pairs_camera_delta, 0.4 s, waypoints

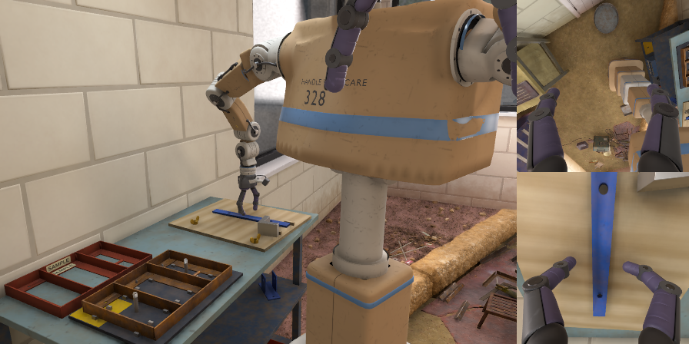R -37 148 1465, 1 97 25, -50 22 -84, 68, tips 0 -48 146, 0 36 138. L 116 -72 289, 1 97 25, -64 -18 75, 126, tips 0 75 146, 0 -74 147. Base. Camera 1391, -1 -97 -25

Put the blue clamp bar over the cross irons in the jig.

R: position x=+0 y=+3 z=+0 grip=-22 thumb thumb_x=+0 thumb_y=+16 thumb_z=-14 index index_x=+0 index_y=-7 index_z=-8 | L: position x=+0 y=+0 z=+0 | base forward=+0 left=+0 turn_left=+0.0
